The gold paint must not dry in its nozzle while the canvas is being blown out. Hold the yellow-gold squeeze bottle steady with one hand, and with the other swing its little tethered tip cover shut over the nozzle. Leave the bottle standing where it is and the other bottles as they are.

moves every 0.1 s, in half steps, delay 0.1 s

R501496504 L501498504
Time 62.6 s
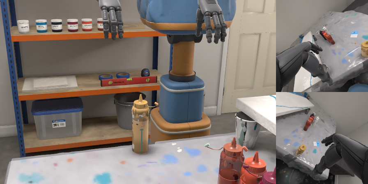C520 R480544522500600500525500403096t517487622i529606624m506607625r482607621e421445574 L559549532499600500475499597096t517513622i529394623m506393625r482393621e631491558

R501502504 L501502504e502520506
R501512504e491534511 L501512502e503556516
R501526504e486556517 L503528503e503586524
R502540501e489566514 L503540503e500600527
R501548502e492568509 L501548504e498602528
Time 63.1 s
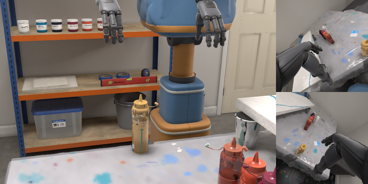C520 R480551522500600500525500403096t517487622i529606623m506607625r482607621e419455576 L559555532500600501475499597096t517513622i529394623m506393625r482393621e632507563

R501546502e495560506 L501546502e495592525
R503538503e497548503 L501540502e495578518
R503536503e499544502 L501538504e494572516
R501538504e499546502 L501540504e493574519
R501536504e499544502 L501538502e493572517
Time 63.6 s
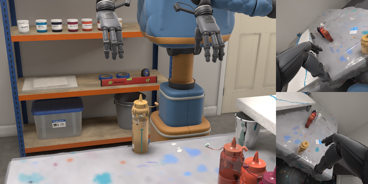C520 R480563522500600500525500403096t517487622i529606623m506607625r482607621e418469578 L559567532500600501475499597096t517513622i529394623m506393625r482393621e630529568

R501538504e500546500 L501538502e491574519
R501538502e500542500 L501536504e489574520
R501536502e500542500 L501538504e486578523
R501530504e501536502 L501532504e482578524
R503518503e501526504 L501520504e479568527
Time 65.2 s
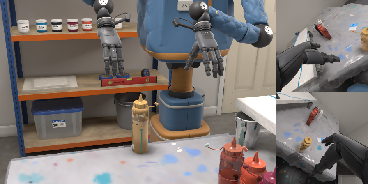C520 R480574522500600500525500403096t517487622i529606623m506607625r482607621e418482579 L559579532500600500475500597053t583429593i533363603m506357611r480370610e624556578

Lm500485488
Lt486485492i500497496m500496496r499495496
Lt493499503i500499498m500511508r501505505
Lt493509512i499509508m500563521r504534519
Lt485515516i497522516m500602492r508584507
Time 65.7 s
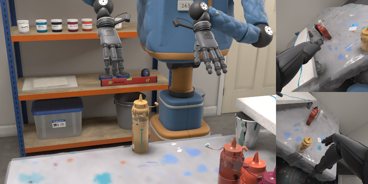C520 R480574522500600500525500403096t517487622i529606623m506607625r482607621e418482579 L559579532500600500475500597010t559405583i532368608m506389624r481381616e624556578

Lt477519514i498520513m500591450r508595464
Lt481512507i499514508m500548445r505564440
Lt488506501
Lt495505503i500501500
Lt497503502i500501500m500500494r500499494
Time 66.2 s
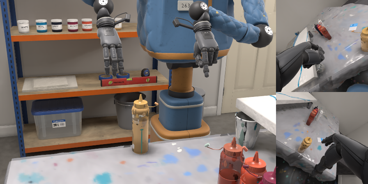C520 R480574522500600500525500403096t517487622i529606623m506607625r482607621e418482579 L559579532500600500475500597000t537420593i529391622m506461570r487463561e624556578

R498500501499500498500t500503501i500497501m500496500r500496500 L500498500501500502500t499502501i500498498m500499495
R488506495501502489500t500504501i500496501m500495500r500495500 L496500493500502508500t499501501
R478512488502504480500t500504501m500495500r500495500 L491502484503504516500t500500499i500496498
R469518480502504472500t500503501i499495500m500495500r500495500 L486504475504504522500
R461524476503506468500t500504501i500498500m500499500 L482506470506506525500
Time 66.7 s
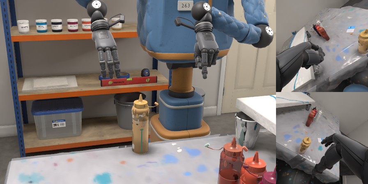C520 R475578519517599502522498403092t517492623i528599625m506600625r483600621e418480580 L556580527487599503478494597000t536423594i529394623m506460565r487462559e625557579

R461530474504506465500t500509502i500496501m500499500 L480508468506506527500
R465532475504506465500t500502500i500499500 L480508468506506527500
R473534479503506468500t500504501i500496501m500498500 L481508472504506526500
R480534481503504470500t500508501i500494500m500496500 L482508474503504524500
R488536481503504470500t500498500i500501500m500499500 L482510474505504524500
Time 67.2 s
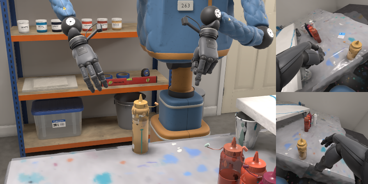C520 R468586512544590504517496402081t517499625i528595625m506599625r483599621e416492582 L550582520466594509485485598000t536423594i529394623m506460565r487462559e626558581

R492542480505506467500t500496499 L479512473506506525500
R499546477504506465500m500501500 L479516473504506528500
R506548479504506465500t500498499 L477518473504506528500
R516548485504506465500 L476520476506506527500
R524546489504506465500 L477522478506506527500
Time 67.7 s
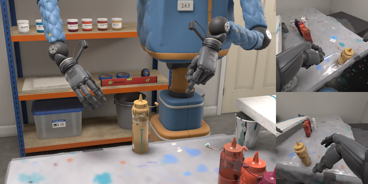C520 R470599506571571505511496401086t517495624i528598625m506599625r483599621e420507571 L543587512445582517495477597000t536423594i529394623m506460565r487462559e624559582

R529542491502506466500 L477524480504506528500
R534540494504508465500 L476526482504506528500e487498500
R539540497504508465500 L475530487507506529500e489494493
R541538498504506465500 L476532490506506527500e495492489
R541536498504506465500 L479534494506504527500e494492487
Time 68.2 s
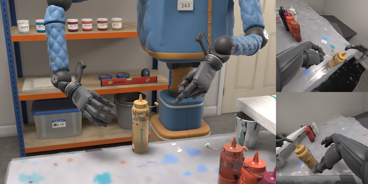C520 R479610504590544502504497400086t517495624i528598625m506599625r483599621e430525561 L535595507427564525508471595000t536423594i529394623m506460565r487462559e621559581

R542532500504506465500 L480534498504504528500e488490489
R538526501503504470500 L484530503505504524500e485492492
R528518502502504479500 L489522505503504516500e484494494
R518510503501502489500 L495512504501502510500e488498495
R507500502501502496500
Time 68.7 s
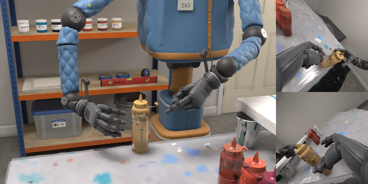C520 R488616503598521499500499400086t517495624i528598625m506599625r483599621e441540559 L531602507418548530517470594000t536423594i529394623m506460565r487462559e618557579

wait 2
R501498504
hold
L503496503
R504494505 L504494505
hold
